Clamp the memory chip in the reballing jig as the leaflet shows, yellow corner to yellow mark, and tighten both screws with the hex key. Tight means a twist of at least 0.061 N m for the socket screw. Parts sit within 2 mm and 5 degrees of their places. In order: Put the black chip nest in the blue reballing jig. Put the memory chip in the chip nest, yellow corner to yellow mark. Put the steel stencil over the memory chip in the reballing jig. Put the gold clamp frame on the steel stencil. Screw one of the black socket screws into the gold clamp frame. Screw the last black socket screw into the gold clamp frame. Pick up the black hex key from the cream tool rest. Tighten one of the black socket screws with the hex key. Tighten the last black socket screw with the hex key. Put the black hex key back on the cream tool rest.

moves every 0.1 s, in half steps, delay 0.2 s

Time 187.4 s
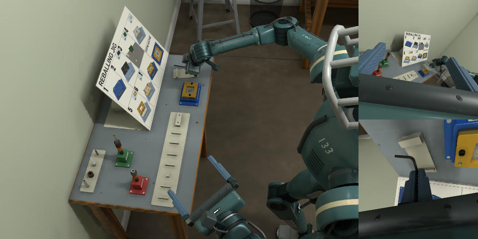C557 R483794513467584544473536411003e575737496 L488698340447508584580470553110e533767281

R505484486452544557500
R505486486448542554500e554478513
R505488486444540554500
R505488486441540551500
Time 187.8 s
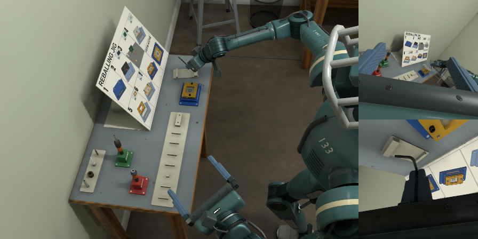C557 R484790510444576532437486424003e589735500 L488698340447508584580470553110e533767281

R506490487440536549500
R506492487438532548500
R503496488439528543500
R502510489455518530500
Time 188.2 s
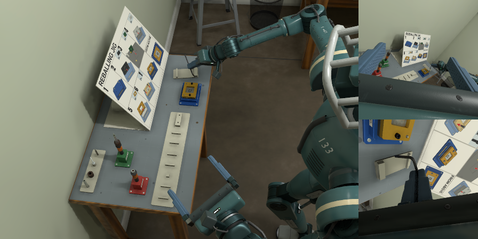C557 R486787506422560520437429467003e601731502 L488698340447508584580470553110e533767281

R502522497475510515500
R500516500
hold
hold
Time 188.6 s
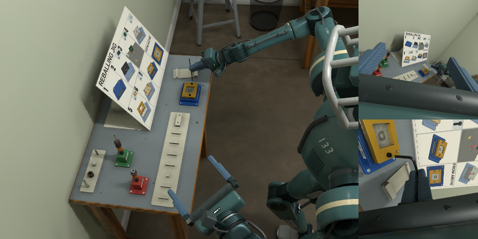C557 R486789505414549515450414496003e604736501 L488698340447508584580470553110e533767281

hold
hold
R493506500499488502500
R488512499498476503500
R493510503499482502500
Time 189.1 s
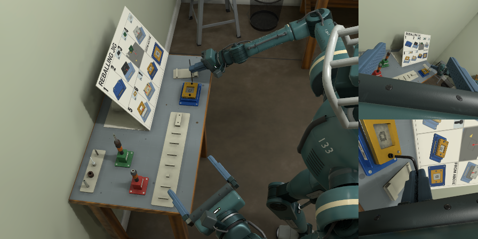C557 R486790505414549515450414496003e603736501 L488698340447508584579470553110e533767281

R499504502
R500502500
R500502500
hold
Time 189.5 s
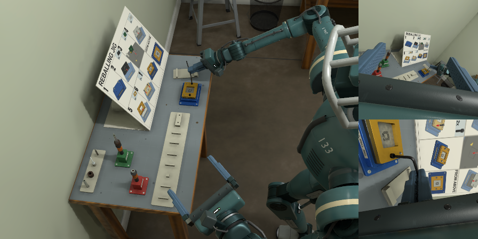C557 R485792505413548504451413491003e601733501 L488698340447508584579470553110e533767281

hold
hold
R501502498
R501506498500504500500
R501506498500510500500
